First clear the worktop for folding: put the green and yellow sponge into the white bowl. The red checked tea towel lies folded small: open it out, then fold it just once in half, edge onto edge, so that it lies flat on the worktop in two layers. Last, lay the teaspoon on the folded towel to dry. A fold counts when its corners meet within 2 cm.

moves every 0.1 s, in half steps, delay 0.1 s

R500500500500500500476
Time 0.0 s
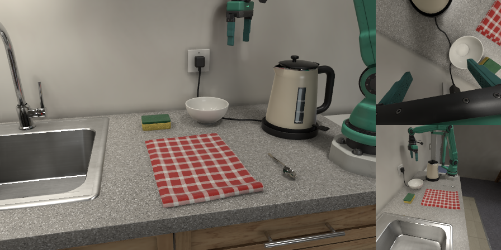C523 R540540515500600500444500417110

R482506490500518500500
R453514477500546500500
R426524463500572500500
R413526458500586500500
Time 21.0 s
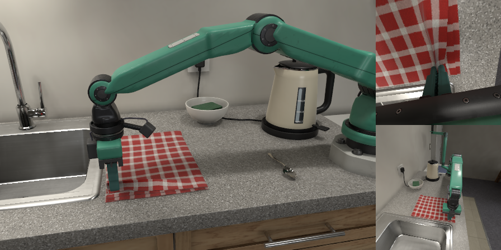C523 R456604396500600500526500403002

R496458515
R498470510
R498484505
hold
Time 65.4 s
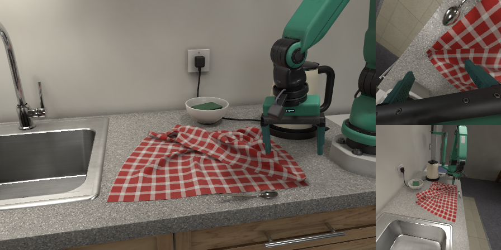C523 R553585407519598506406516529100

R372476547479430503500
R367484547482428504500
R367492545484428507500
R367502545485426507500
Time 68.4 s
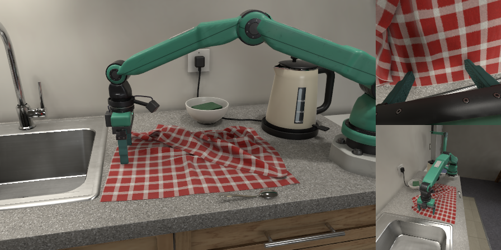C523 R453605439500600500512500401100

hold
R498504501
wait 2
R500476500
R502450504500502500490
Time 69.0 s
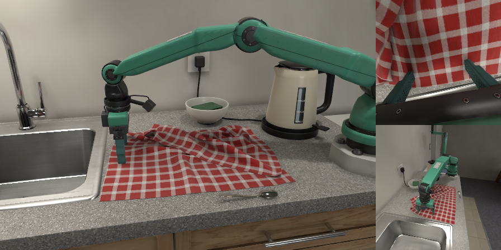C523 R451605439500600500516500401100

R510430522500514500490
R521434546500528500460
R531454569500546500460
R535470583500560500460
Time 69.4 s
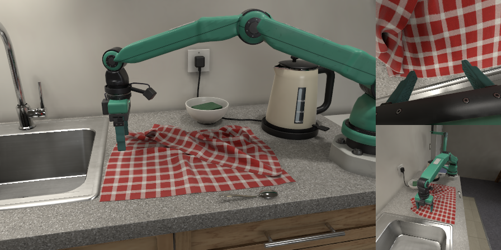C523 R453595444500600500506500400089

R538482588500568500460
R538484590499572498476
R540484594499570498500
R540484594500566500500
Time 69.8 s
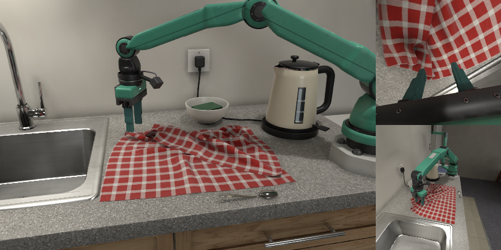C523 R459592457500600500472500404042

R530488567500546500500
R516494536
hold
hold
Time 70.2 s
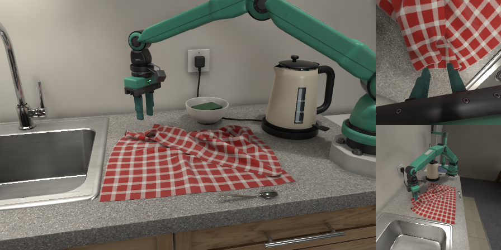C523 R464590469500600500445500417034

hold
hold
hold
R501508497500514500500
R503518497500528500500
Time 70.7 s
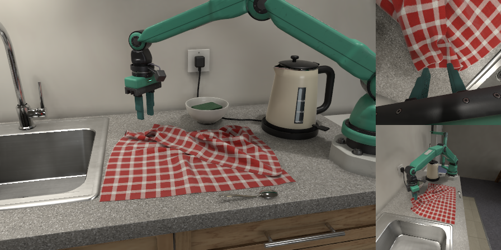C523 R464590469500600500443500418034

R503524497500540500500
R503528497500544500500
R503528497500544500500
R503534497500544500500
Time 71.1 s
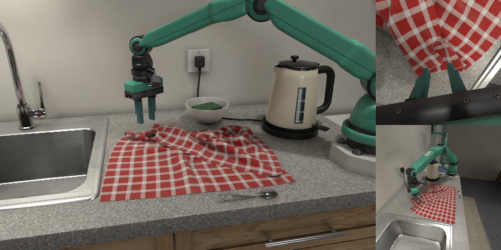C523 R464594469500600500427500431034

R503546497500538500500
R503556497500532500500
R502552499500520500500
R502536499
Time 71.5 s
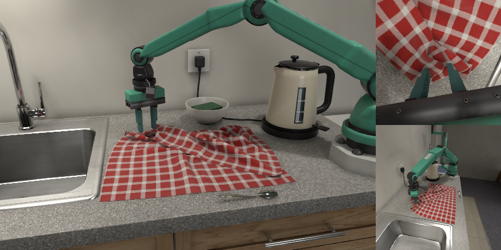C523 R465602468500600500414500449034

R500518500
R500508500500498500490
R495504498500496500500
R491502495500494500490
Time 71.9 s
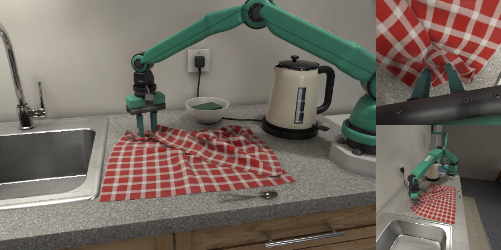C523 R465605468500600500413500450024

R488502492500494500490
R487502491500492500490
R484502490500492500493
R484502490500490500494
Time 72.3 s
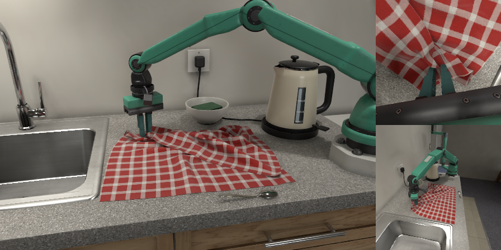C523 R463605467500600500415500447007

R488504492500490500500
R493508494500492500500
R498506496500494500500
hold
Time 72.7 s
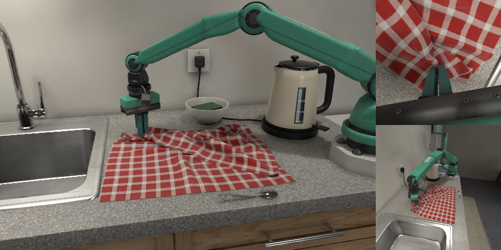C523 R461604466500600500418500443004

R501506497500498500490
hold
hold
hold
R501490497
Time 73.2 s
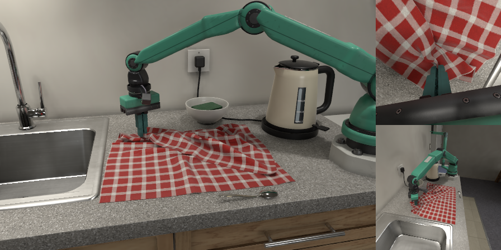C523 R461604466500600500418500442002

R501470497
R499452498
R500446500
R500460500
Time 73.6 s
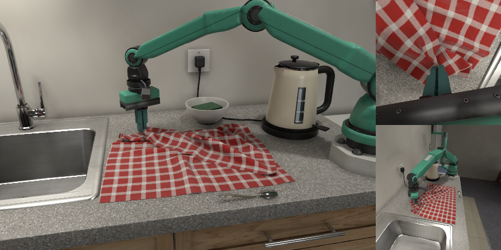C523 R461599466500600500418500442002

R500478500
hold
hold
hold
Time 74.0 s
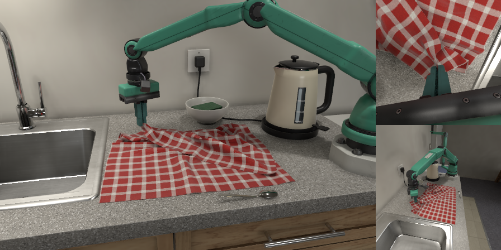C523 R461595466500600500418500442002

R502462479500496500500
R504424461500492500500
R505390443500490500500
R506386440500490500500
R506386436500488500500
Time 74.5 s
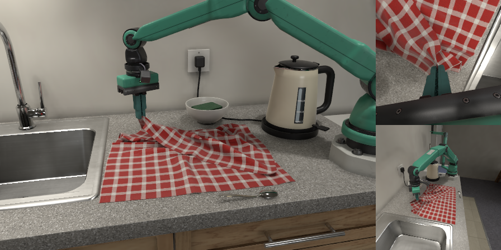C523 R462583460500600500421500439002

R505388434500488500500
R502398422500488500500
R499414410500488500500
R495444392500488500500
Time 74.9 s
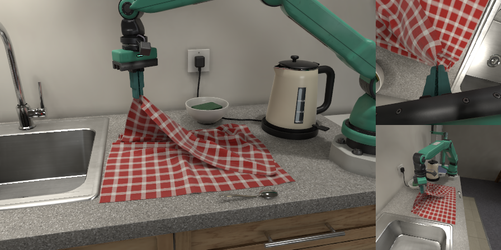C523 R462564448500600500425500434002

R492474381499486498500
R489498373499486498500
R488514372500488500500
R485532375500488500500
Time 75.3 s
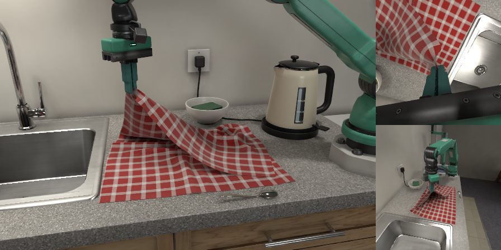C523 R461559430500600500430500429002

R484548382500488500500
R483570398500488500500
R483590413500488500500
R482604427500488500500
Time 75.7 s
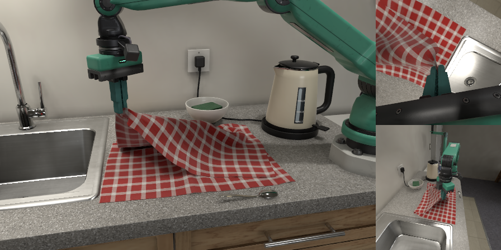C523 R459568408501600500435500424002

R483608433500488500500
R483598444
R488582453
R490568463
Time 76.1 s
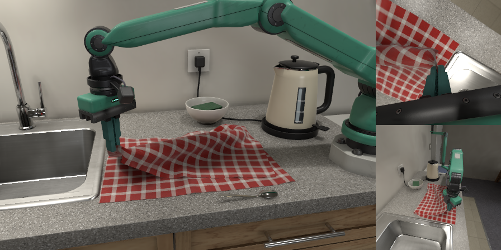C523 R456586397501600500440501420002

R492558468
R493538479
hold
R498504496499498503500
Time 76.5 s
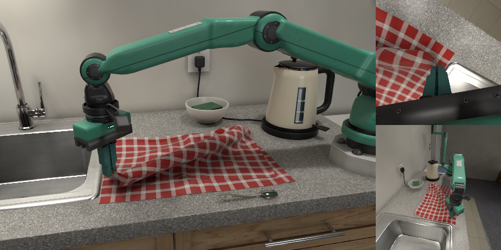C523 R455594392501600500440501420002

hold
hold
R500498500500500500500
R500500500
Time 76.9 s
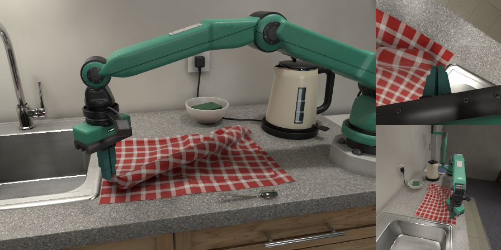C523 R454595392500600500441500420002

hold
hold
R495462498499500503500
R489426496499500507500
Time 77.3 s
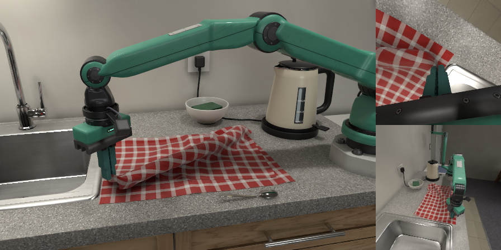C523 R454595392500600500440500420002

R480402485497500512500
R479414472497500512500
R478466457497500512500
R481524449
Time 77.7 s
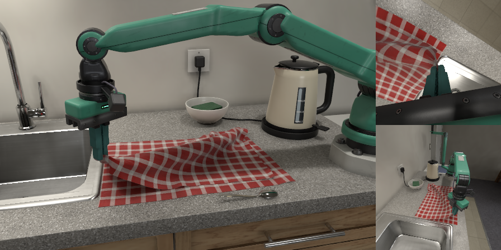C523 R451580388493600498440494420002

R489568461
R495578480499498498500
R504574498502500495500
R507568506501500493500
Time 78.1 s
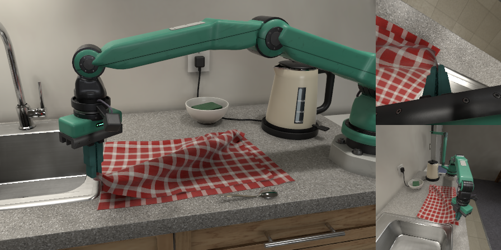C523 R450591383493600498441494420002

R507546506502500495500
hold
R501506502
hold
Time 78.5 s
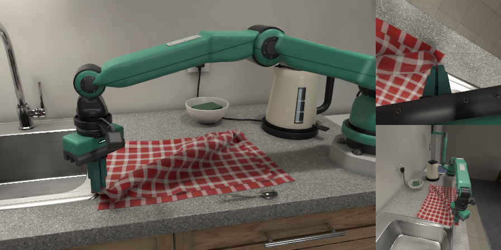C523 R451597384495600499441496420002

hold
R502512495
R503524488
R507534481
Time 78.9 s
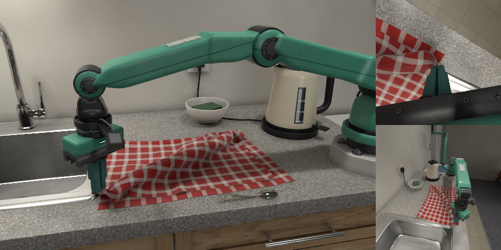C523 R451599383495600499441496420002

R507532481499500498500
R505522487
hold
R499504498500500500500
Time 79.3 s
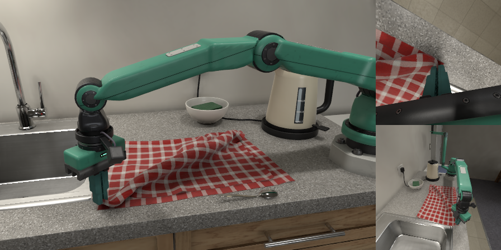C523 R452603381496600499440496420002

R500504500
hold
R500502500500500500528
R500500500
R500498500
R500496500
R500490500
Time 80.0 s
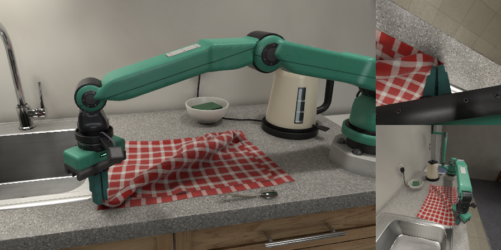C523 R452603381496600499440497420002

R500464500
R501434502500500500540
R509414516500502500540
R519414533500504500540
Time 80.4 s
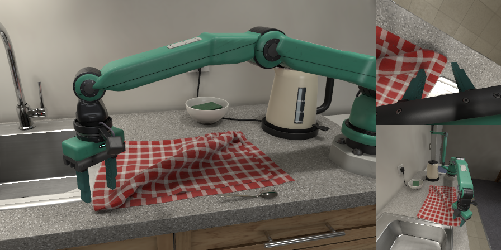C523 R452594381496600499440496420070

R534430561500512500530
R545448581500522500500
R555462598499530498500
R561470606500534496500
